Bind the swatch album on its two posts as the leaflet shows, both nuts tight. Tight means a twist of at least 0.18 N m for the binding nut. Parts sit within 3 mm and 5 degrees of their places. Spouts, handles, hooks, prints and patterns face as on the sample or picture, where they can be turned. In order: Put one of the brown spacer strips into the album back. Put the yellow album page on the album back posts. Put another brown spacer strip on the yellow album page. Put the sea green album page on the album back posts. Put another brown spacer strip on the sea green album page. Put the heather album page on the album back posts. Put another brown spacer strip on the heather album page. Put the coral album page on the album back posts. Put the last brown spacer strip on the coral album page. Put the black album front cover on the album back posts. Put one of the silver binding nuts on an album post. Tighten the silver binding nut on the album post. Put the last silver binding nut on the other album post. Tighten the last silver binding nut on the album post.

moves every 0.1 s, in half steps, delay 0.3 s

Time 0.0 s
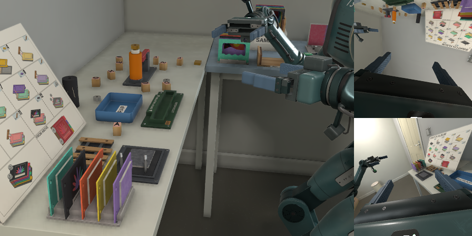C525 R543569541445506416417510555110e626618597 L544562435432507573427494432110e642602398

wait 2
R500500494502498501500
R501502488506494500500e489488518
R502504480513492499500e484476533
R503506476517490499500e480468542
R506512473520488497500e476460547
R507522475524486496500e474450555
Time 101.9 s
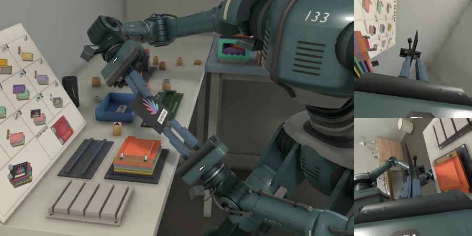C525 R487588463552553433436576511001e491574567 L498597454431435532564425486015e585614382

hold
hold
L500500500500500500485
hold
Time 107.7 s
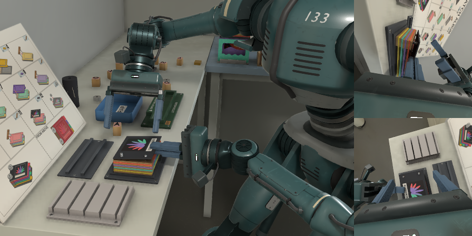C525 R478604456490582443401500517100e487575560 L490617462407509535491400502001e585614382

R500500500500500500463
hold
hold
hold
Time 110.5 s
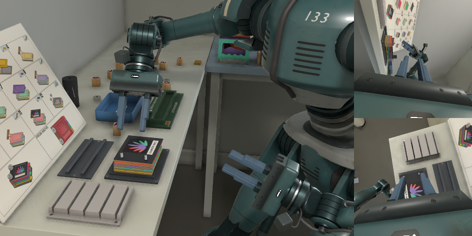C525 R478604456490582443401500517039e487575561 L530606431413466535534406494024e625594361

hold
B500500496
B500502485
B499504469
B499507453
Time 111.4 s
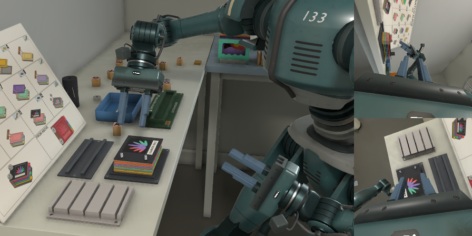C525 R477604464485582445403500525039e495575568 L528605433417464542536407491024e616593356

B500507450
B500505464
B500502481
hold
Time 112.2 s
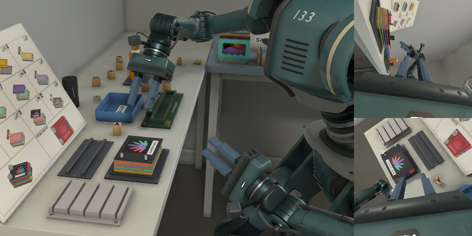C525 R479604489471582450413500549039e524575584 L520605446431464563532407482024e585593348

R501500511500504500500
R502500521500510500500
R503502542500516500500
R503504563500524500500
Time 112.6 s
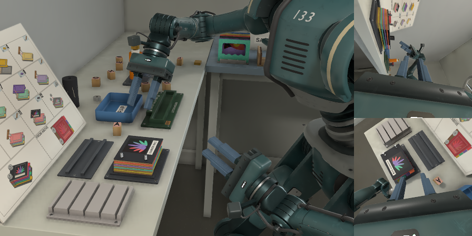C525 R479604489471582450413500549039e524574584 L520605446431464562532407482024e586593349

R504506587500528500500
R506504602500528500500
R508504612500528500500
R506504616500530500500
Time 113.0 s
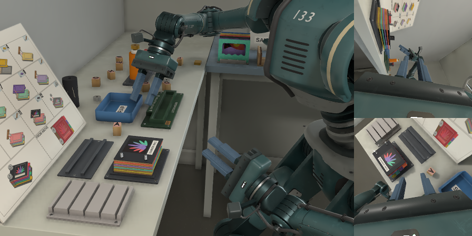C525 R480604500464582455421500561039e530571590 L520605446431464562532407482024e586593349

R509506615500530500500
R509506615500530500500
R513506616500530500500
R515506616500528500500e578422495
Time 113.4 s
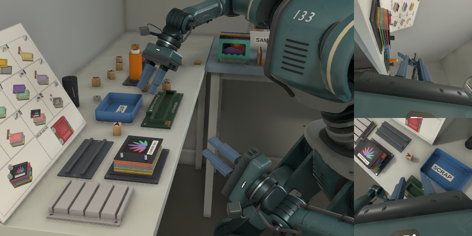C525 R481605524455582463436500577039e550556602 L520605446431464562532407482024e586593349

R521506616500528500500e572434487
R526504613500530500500
R533504611500530500500
R537506612502530499500
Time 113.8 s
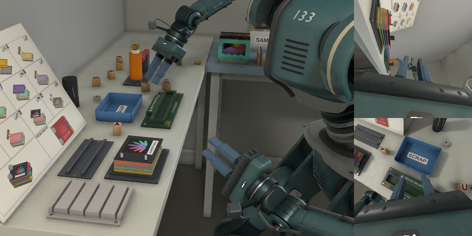C525 R484607549449582473454500589039e569537604 L520605446431464562532407482024e586593349

R537506610502530499500
R537506610500528500500
R538506608500528500500
R538504607500530500500
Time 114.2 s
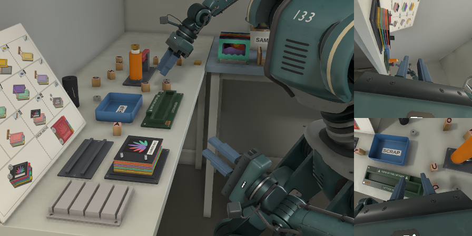C525 R491608573444582486475500597039e583524599 L520605446431464562532407482024e586593348

R533504595500530500500e527498491
R528506579501528498500e514496494
R519514557501526498500e491484495
R514522537502524501500e476480497
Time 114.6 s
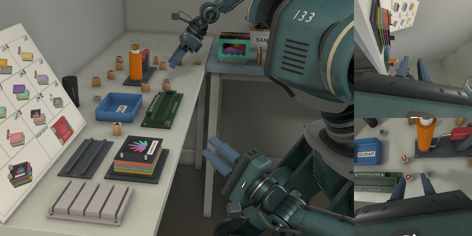C525 R499609596442582498497500600039e591520595 L520605446431464562532407482024e586593348

R507528519500516500500e472492504
R500530506500506500500e485510510
R499522502e495516509
R501510498
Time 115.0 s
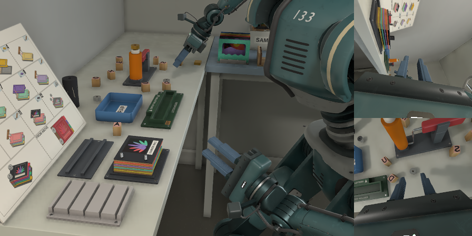C525 R503613607443582509515500599039e591517594 L520605446431464562532407482024e586593349

R500502500500502500500
hold
hold
hold
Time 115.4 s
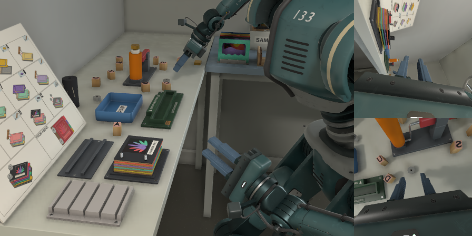C525 R503616608443582510517500599039e589519596 L520605446431464562532407482024e586593349

R494506498500504500500
R485514500500510500500
R471524500500520500500
R460532503501530498500
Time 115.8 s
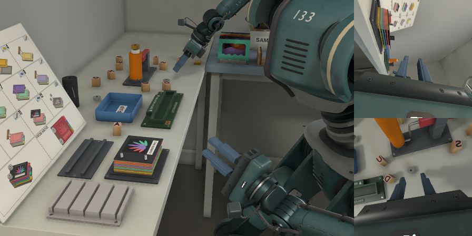C525 R503617608443582510518500598039e589520596 L520605446431464562532407482024e586593349

R460532503500528500500
R468530501500522500500
R484526499500514500500
R494524500
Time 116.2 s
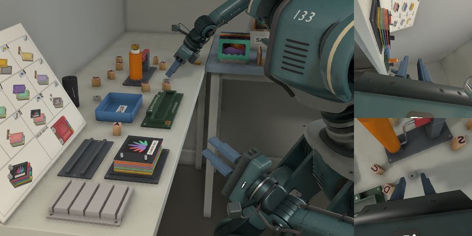C525 R496622608446582519534500594039e589532601 L520605446431464562532407482024e586593349

R500520500
R500514500
hold
R500502500
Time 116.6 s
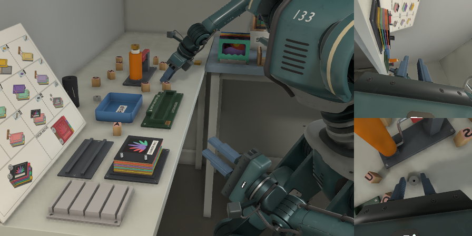C525 R493628608448582524542500591039e583539603 L520605446431464562532407482024e586593349

R500502500500500500483
hold
hold
hold
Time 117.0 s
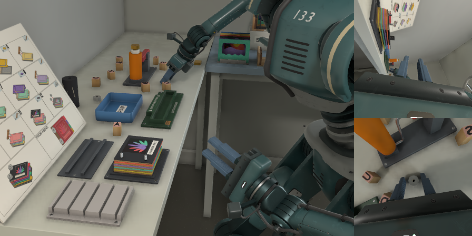C525 R493629608448582523541500591039e583540603 L521605446431464562532407482024e586593349

R502496501
R504486501
R505470497
R507456496
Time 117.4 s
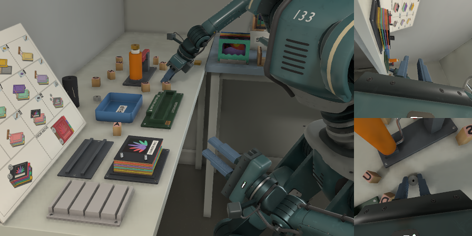C525 R493629608447582523541501591024e583540603 L520605446431464562532407482024e586593349

R507454498
R505464497
R502478499
hold
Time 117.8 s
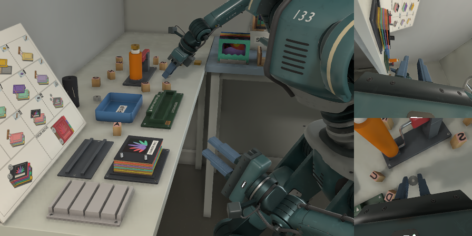C525 R494622608448582524541500591024e586537602 L520605446431464562532407482024e586593349

hold
hold
hold
R500484500
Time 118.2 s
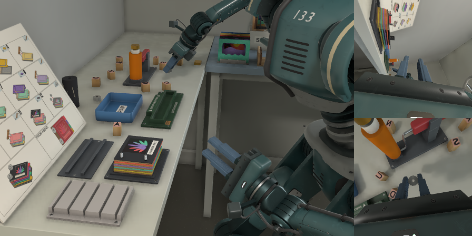C525 R495618607448582524541500591024e589535601 L520605446431464562532407482024e586593349

R499466498
R498460491500498500500
R495464480500494500500
R487478457500486500500
R483492437500478500500
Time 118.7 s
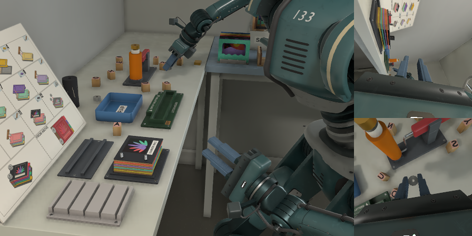C525 R495614607448582523541500591024e590533601 L520605446431464562532407482024e586593349

R477500414500472500500
R473500399500470500500
R471500390500468500500
R470500385500468500500
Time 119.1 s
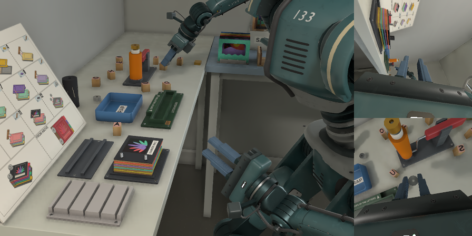C525 R493609599446582518532500595024e590532600 L520605446431464562532407482024e586593349

R470500385500468500500
R470502385498468499500
R472502386498468499500
R472500386500468500500
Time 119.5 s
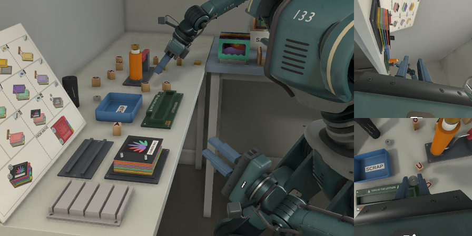C525 R487609576443582506509500600024e581537603 L520605446431464562532407482024e586593349

R475500385500468500500
R477500385500468500500
R481500384499470502500
R485500384499470502500
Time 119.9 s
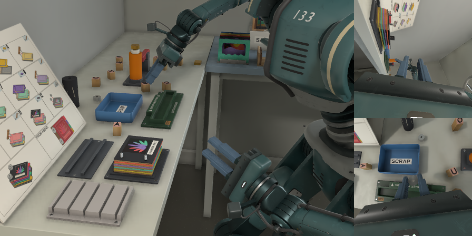C525 R480609551443582492486500599024e566546605 L520605446431464562532407482024e586593349

R489500385498468499500
R494500384498468499500e413542456
R496500382500468500500
R496498382500468500500
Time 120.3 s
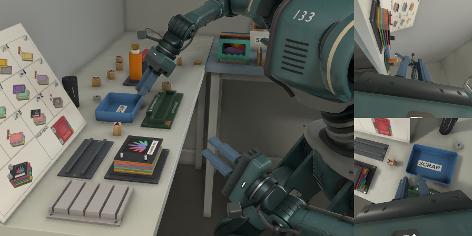C525 R476609526446582479463500593024e546558601 L520605446431464562532407482024e586593349

R498500383500468500500
R497500385500470500500
R497500385500470500500
R499500387500468500500e436516417
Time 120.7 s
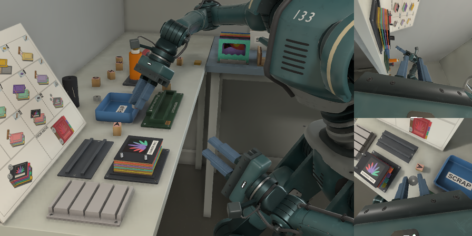C525 R475609501453582467442500582024e527567589 L520605446431464562532407482024e586593349

R499500394498468501500e448508427
R500500406498470501500
R501502430500470500500
R500504448500472500500
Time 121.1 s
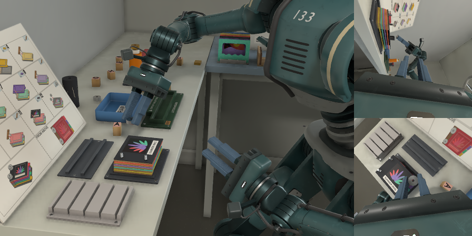C525 R475609476463582457425500566024e511573572 L520605446431464562532407482024e586593349

R502508471498480499500
R501512488498488499500
R501510498500494500500
R500506500
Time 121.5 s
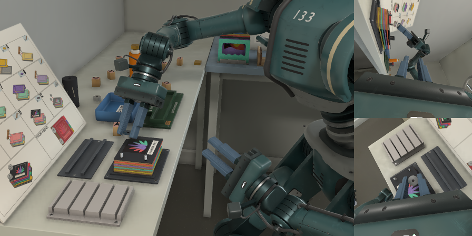C525 R475610459473582450412500547024e504574560 L520605446431464562532407482024e586593349

hold
hold
R500500500
hold
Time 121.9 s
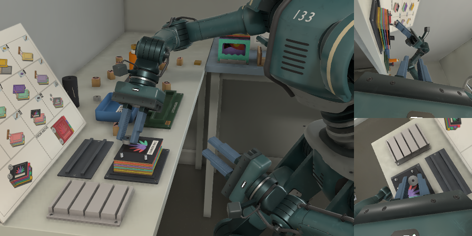C525 R475612457476582448409500542024e504575559 L520605446431464562532407482024e586593349

hold
R499500496
R497502489
R491504481
R488504476
R489502474
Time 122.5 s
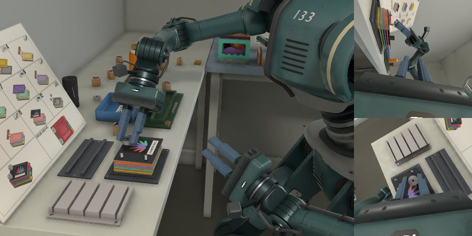C525 R475612457476582448409500542024e504575559 L520605446431464562532407482024e586593349

R490502478
R494504486
hold
R500506500
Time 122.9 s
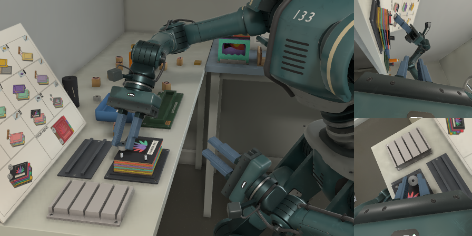C525 R472613452476582448409500542024e502576554 L520605446431464562532407482024e586593349

R500508500
R500510500
R500510500
R500510500
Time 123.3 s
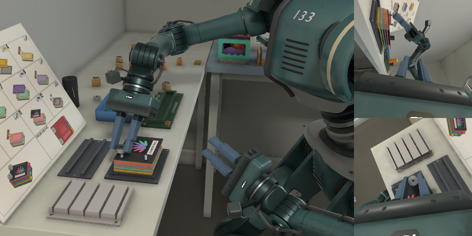C525 R472614451476582448409500542024e502576552 L520605446431464562532407482024e586593349

R500508500
hold
R502502501500500500513
hold
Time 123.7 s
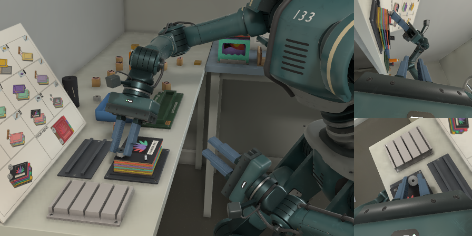C525 R472616451476582448409500542024e502577552 L520605446431464562532407482024e586593349

hold
hold
R500500500502500501500
R498500499507500498500
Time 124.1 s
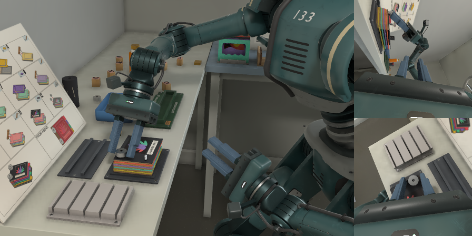C525 R472616451476582448409500542037e502577553 L520605446431464562532407482024e586593349

R500502500512500495500
R501502502522500490500
R501502504531500486500
R499500502535500485500
R501500502536500483500
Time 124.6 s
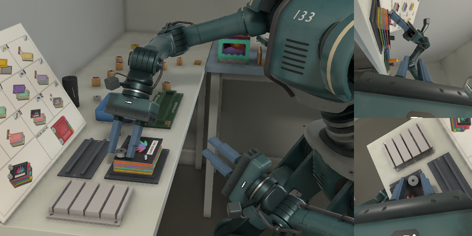C525 R472617451477585452409500542037e501576550 L520605446431464562532407482024e586593349

R501500504536500483500
R501498504533500485500
R501498504531502486500
R501498502526502489500
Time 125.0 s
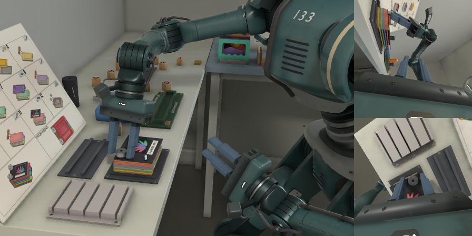C525 R472617451488596474409500542037e497570539 L520605446431464562532407482024e586593349

R501500502517500492500
hold
R500500500502500501500
hold
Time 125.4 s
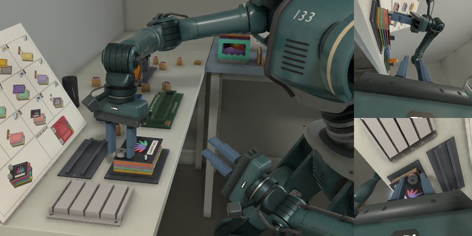C525 R473617452498600497410500543037e495566526 L520605446431464562532407482024e586593349

hold
hold
R498502499500474500500
R500502500501446498500
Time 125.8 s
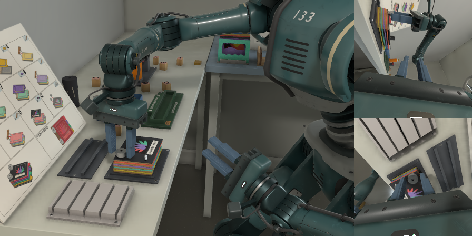C525 R473617452500600500409500542037e495565524 L520605446431464562532407482024e586593349

R500500500501422498500
R500498500500406500500
R500500500500400500500
R500500500501398498500
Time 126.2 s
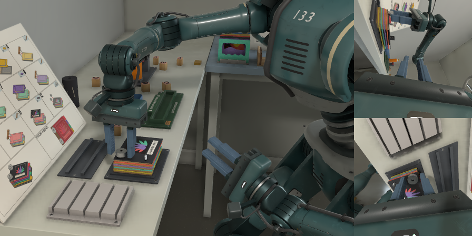C525 R473617452500600500403500524037e495565524 L520605446431464562532407482024e586593349

R500500500501396498500
R500500500501396498500
R500500500500396500500
R500500500500396500500
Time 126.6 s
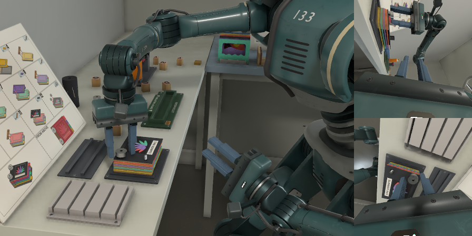C525 R473617452500600500411500454037e494563524 L520605446431464562532407482024e586593349

R500500500501396498500
R501500498501398498500
R501500498501404498500
R502500501500412500500
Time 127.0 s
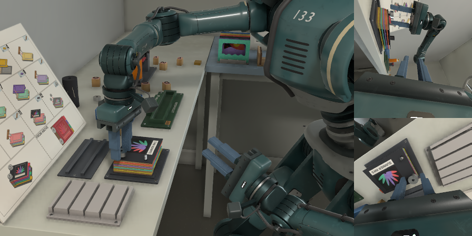C525 R473617452499600500469500405037e494561525 L520605446431464562532407482024e586593349

R500500500500432500500
R500500500500454500500
R500500500500476500500
hold
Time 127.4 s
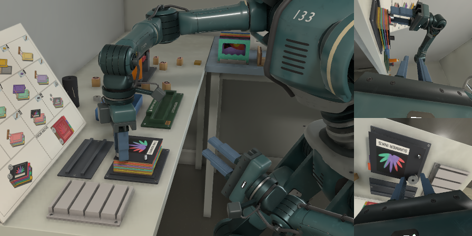C525 R473617452500600500538500408037e494560524 L520605446431464562532407482024e586593349

hold
hold
R500502500500500500497
R498502499500502500485
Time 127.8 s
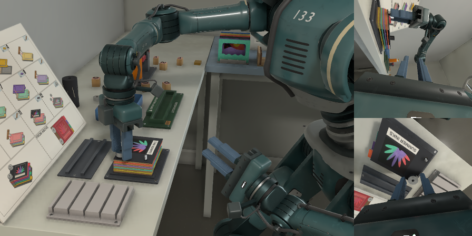C525 R473617452500600500557500418037e494560525 L520605446431464562532407482024e586593349

R498502499500508500500
R500500500500520500500
R500500500500554500500
R500500500500588500500
R500500500500602500500
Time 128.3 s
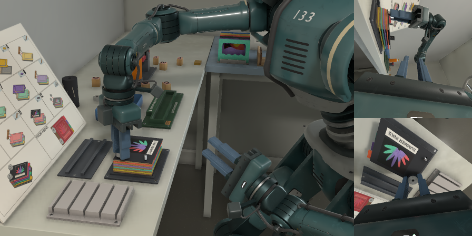C525 R473617452500600500554500416024e494560524 L520605446431464562532407482024e586593349

R500500500499606502500
R500500500499606502500
R500500500500606500500
R500502500500608500500
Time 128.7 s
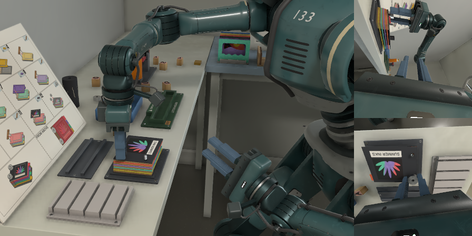C525 R473617452500600500494500400024e494560524 L520605446431464562532407482024e586593349

R502500499499608502500
R502500499499606502500
R500500500499606502500
R500502500499608502500
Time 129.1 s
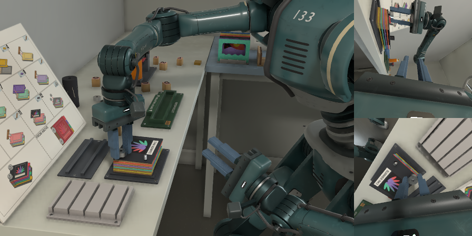C525 R473617452500600500424500435024e494562524 L520605446431464562532407482024e586593349

R500502500499608502500
R500502500499606502500
R500502500499606502500e502516499
R500502500500606500500
